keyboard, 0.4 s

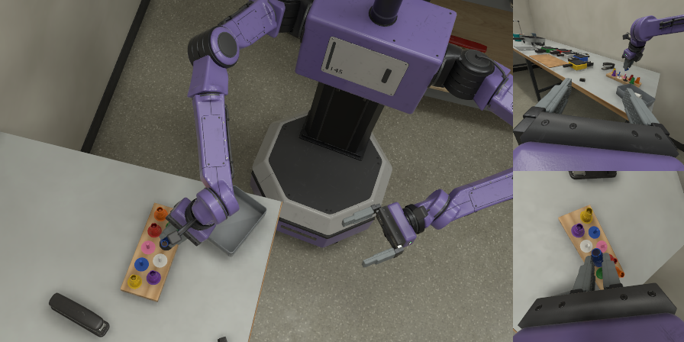R -98 1411 486, -51 86 -8, -75 -39 54, 18. L 328 1355 465, -92 7 -38, -37 5 93, 94. Camera 1530, 7 90 42, 100 -7 0

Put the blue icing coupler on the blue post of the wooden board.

R> a37 f9 s21 k23 e17 j7 x6
